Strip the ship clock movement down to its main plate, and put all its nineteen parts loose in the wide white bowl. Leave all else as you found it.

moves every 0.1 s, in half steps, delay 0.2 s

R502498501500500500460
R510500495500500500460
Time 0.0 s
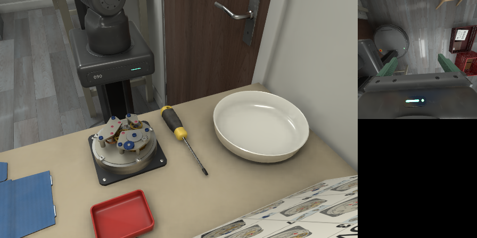C544 R345571414500600500407500464110e418473454

R524504488500500500460
R544506474
R564508462500498500460
R583512450
R599516441500498500500
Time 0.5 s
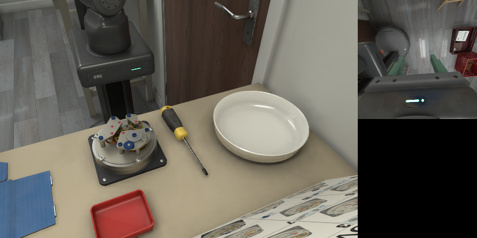C544 R351572410500600500407500464063e421472454

R609518437
R614518436498498499500
R614520436
R616518437498498499500
R617520439
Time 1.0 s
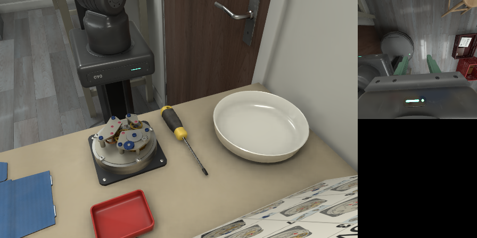C544 R378577394499600500408500462050e430471454

R620520443499496497500
R622520450
R625518457498498499500
R628516467500498500500
R630516474
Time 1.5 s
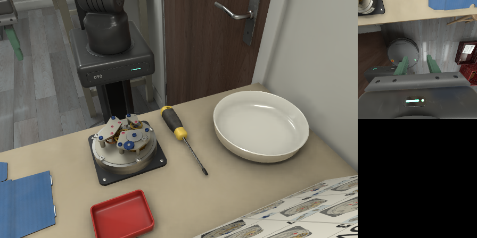C544 R410583379500600500408500460050e437471450

R630516483499498497500
R632516490
R633516494499498497500
R632518496499496497500
R632520501
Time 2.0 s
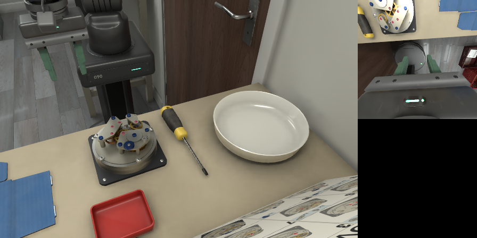C544 R445587374499600500409499458050e445472447

R632522503501498498500
R629528504501498498500
R625536502
R607548504
R582558503499498497500
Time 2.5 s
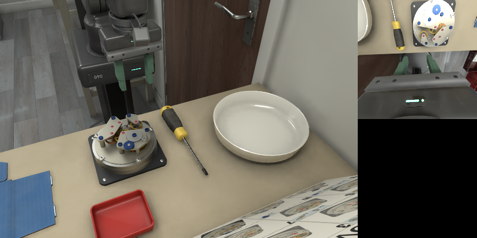C544 R480594374499600500410499456050e458475442

R551558502
R523550500
R506532500
hold
R497500501500500500500
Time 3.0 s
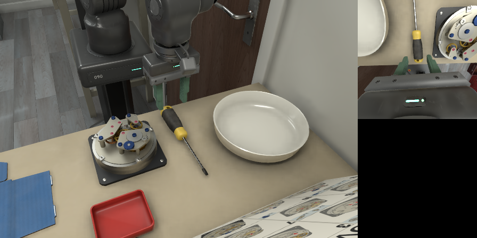C544 R496608375500600500411500455050e471481433

hold
hold
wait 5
R497502503
R494508504
R494510504
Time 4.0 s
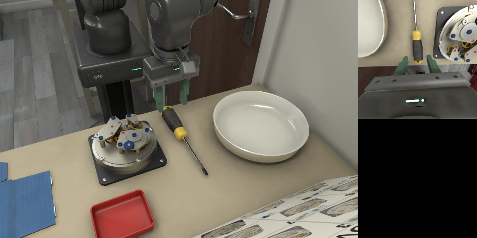C544 R496609375500600500411500455050e472482432

R494508504
R494508504500502500500
R494510504
R497510503
R497510501
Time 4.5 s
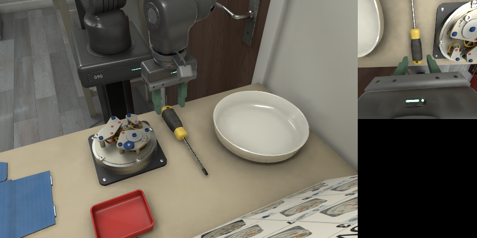C544 R495611375500600500410500456050e473482431

R497510501
R497510503
R499510504
R499510502
R497510501
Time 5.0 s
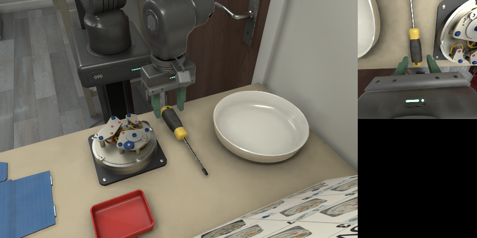C544 R494615376500600500410500456050e474483429

R497510501
R499510502
R499510502
R499510502
R497510501
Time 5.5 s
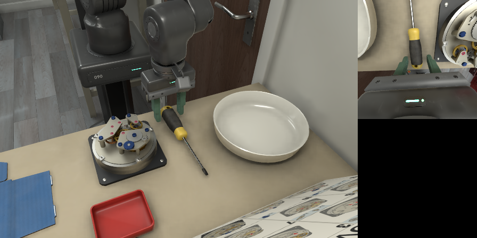C544 R494618376500600500410500456050e475485428

R497510501
R499510502
R499510502
R499510502
R497510501
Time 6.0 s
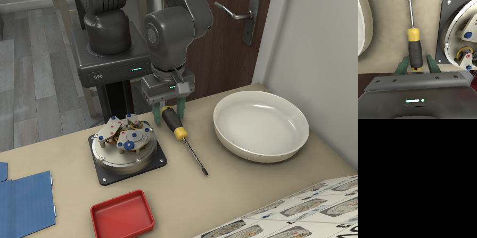C544 R494621376500600500410500456050e477486426

R499510502
R499512502
R499498502
hold
hold
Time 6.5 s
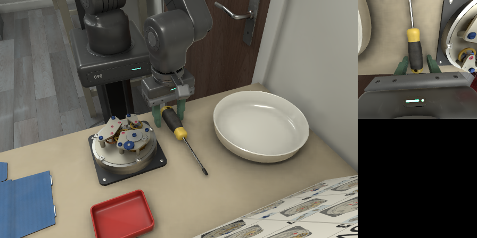C544 R494622376500600500410500456050e477487425

R497500501
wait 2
R497496503
R496494505500500500460
R499496504499500497460
R499498502498500499460
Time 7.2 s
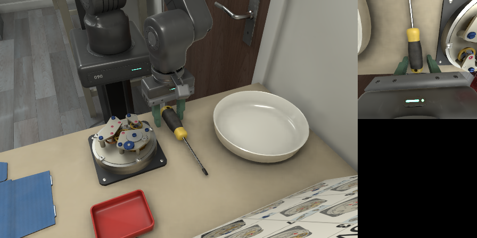C544 R494622376500600500410500456050e477487425

R497498501500500500500
R499498502
R499498502500500500468
hold
hold
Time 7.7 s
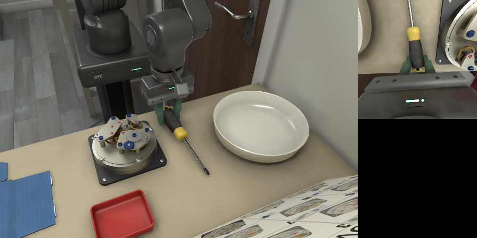C544 R494622376500600500410500456032e477486425

R497488501
R497474501
R499454502502502501500
R499440502504504501500
R499426502509510504500
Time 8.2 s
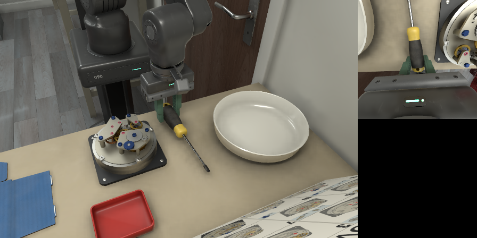C544 R494618376500600500410500456032e475485427

R501418503515516506500
R506414502519520507500
R507416503523526507500
R510428502529532507500
R512438502534536506500
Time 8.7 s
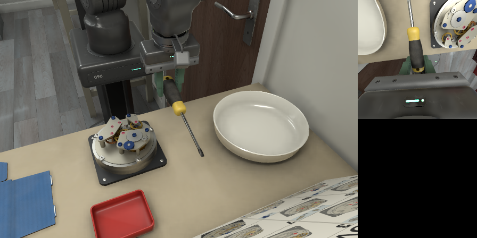C544 R495597377496599513405500469032e469480434

R515442501538540506500
R518442503540542502500
R520442503541544498500
R520442503544544495500
R523444502544544491500
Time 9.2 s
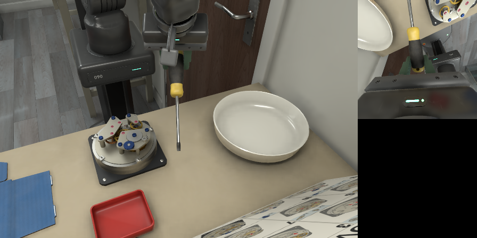C544 R499581377502589545400500505032e469483428

R524448498544544487500
R523450500543542482500
R524456498541540481500
R526464499538538478500
R524474498536534477500
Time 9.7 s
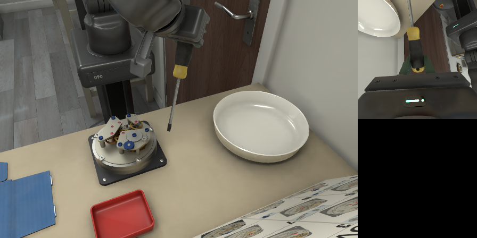C544 R506566377534563570410501543032e465487418

R522488498532528478500
R520502497528524476500
R518520498526516478500
R515534499522510481500
R515544501518504486500
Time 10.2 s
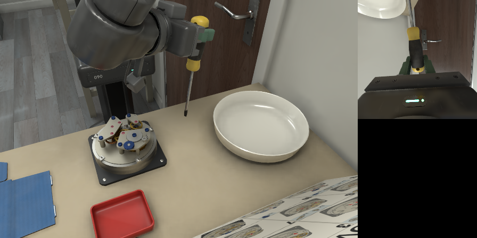C544 R512563376563531572425501566032e460490411

R510544502513502488500
R506536500510500491500
R504524501507500494500
R501520503
R499518504
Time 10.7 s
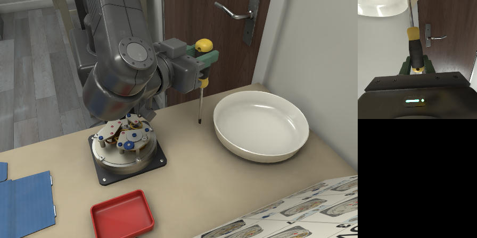C544 R515573375567513573426500568032e462499400

R499516502
R499516502
R500518500
R500522500
hold
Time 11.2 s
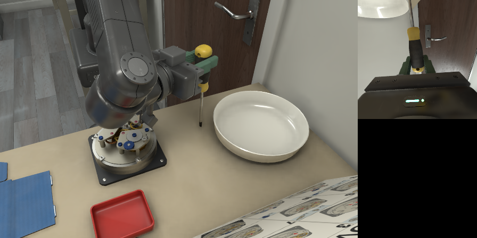C544 R515576376567511573426502568032e463502397

hold
hold
R500518500487500517500
R500520500477500528500
R498520499471502532500
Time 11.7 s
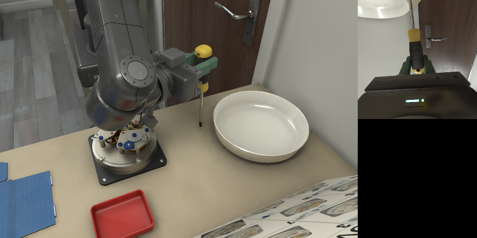C544 R515577375567511573426502568032e463503397

R496520499470502534500
R494518498470500534500
R494516498472500534500
R494514498472502534500
R494512498470500534500
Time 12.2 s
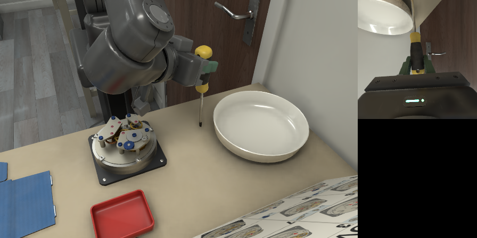C544 R515579374561545565426503568032e463494407

R494512500471500532500
R492510499473500532500
R493510497473500532500
R493510497470502534500
R492508499470502534500
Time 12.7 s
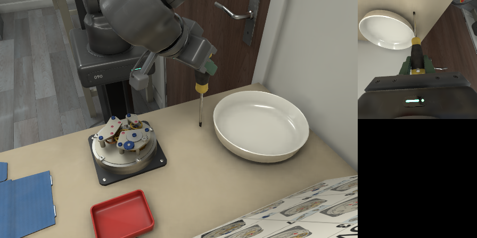C544 R514581373547574549426502568032e465486419

R490508498471500532500
R491508496471500532500
R491506496471500532500
R493506497471500532500
R491506496471500532500
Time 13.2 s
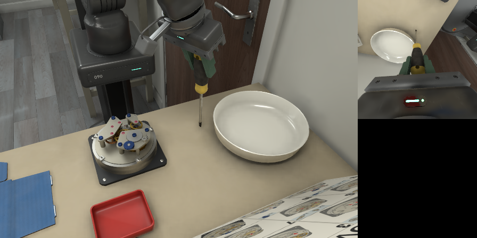C544 R513582372526593525427502568032e467481430

R491506496471500532500
R491506496472500528500
R494504498482500519500
R496504500
hold
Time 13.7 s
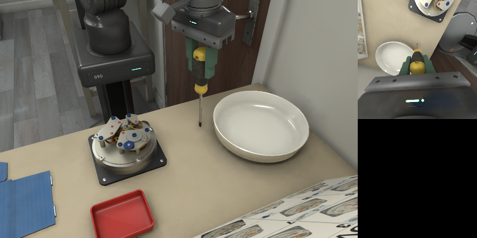C544 R512582370504600501426502568032e469478439

hold
R496494500
R496482500499498504500
R497460501499490502500
R499442502500476500500
R500422500500454500500
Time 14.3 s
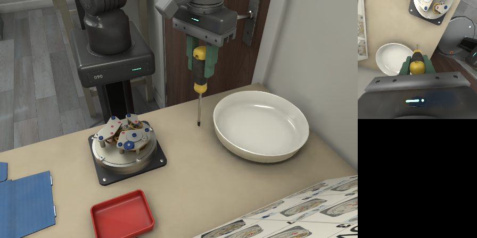C544 R511581370501600500426501567032e470478440

R494410493500436500500
R461430473500426500500
R427460449500426500500
R411484436500426500500
R410496438499426502500
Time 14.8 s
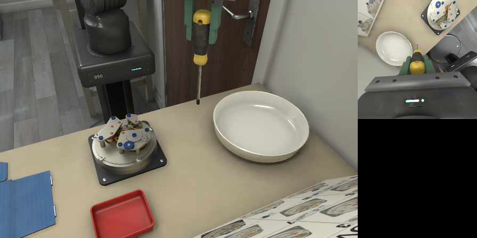C544 R509562368500600500404500527032e464475444

R423504449497434501500
R439508462497444501500
R462516477500466500500
R481520488500488500500
R493512497
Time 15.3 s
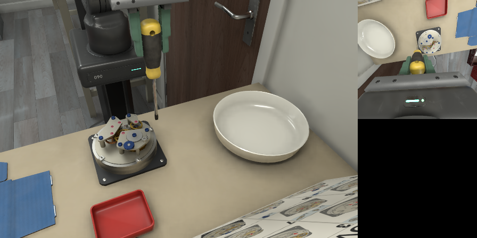C544 R488561353501600500406500465032e460476437

hold
hold
hold
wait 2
R492502510
R488506515
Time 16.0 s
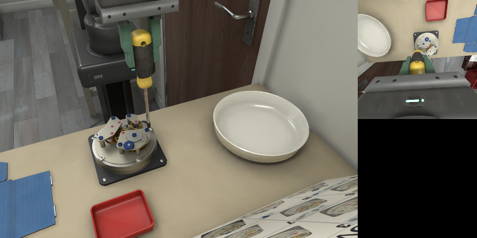C544 R485564351500600500408500460032e460477436

R491506512
R498504506
R499504502
R499506502
R499506502
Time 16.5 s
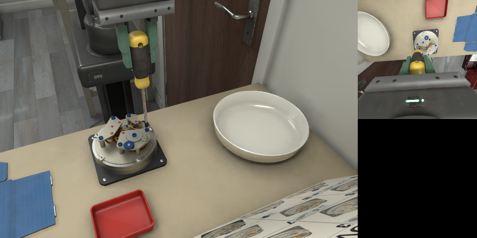C544 R484565353501600500408500460032e459477437

R499504502
R499504502
R499506502
hold
hold
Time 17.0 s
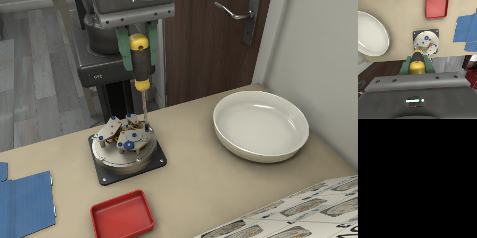C544 R484567353500600500408500460032e459477436

R499496502
R499486504
hold
R499498502
R497506501
R497506501
R499504502
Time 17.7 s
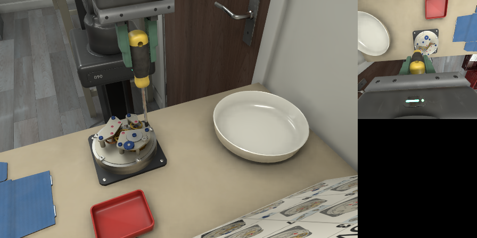C544 R484565353501600500408500460032e459476437

R499504502
R499504502
R499506502
hold
hold
R499496504
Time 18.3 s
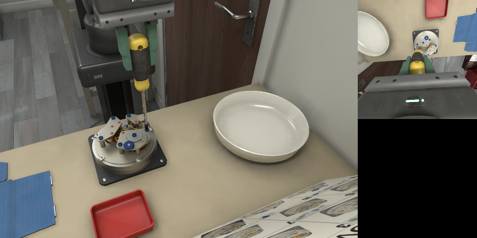C544 R484567353500600500408500460032e459477436

R499486504
hold
R499498502
R499506502
R499506502
R499504502
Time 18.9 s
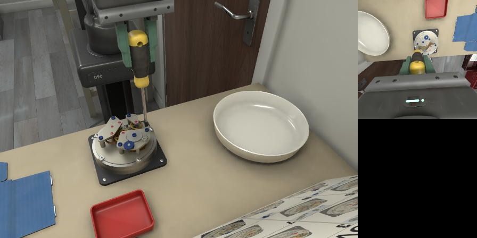C544 R484565353501600500408500460032e459476437

R499504502
R499504502
R499506502
hold
hold
R500496500
